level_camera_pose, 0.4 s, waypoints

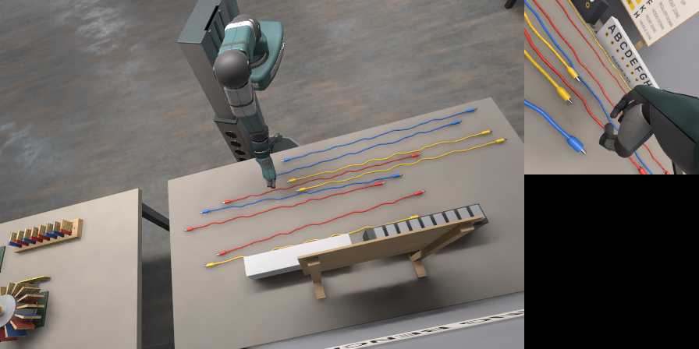R -179 1126 516, -17 99 -4, 25 0 -97, 5, tips 18 32 107, 18 62 108, 6 44 74. Base. Camera 2004, -17 89 43, 98 18 0
R455782379483599496525500403005t500500500i500500500m500500500 B500500500

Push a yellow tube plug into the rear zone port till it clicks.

R455782379483599496525500403006t500499500i500499500 B602498478
